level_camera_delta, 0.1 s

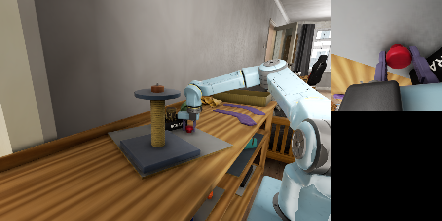R 137 331 856, 0 100 0, -96 0 28, 38. Camera 361, 0 26 96, 100 0 0

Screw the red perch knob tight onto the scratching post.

R500477500500497500490
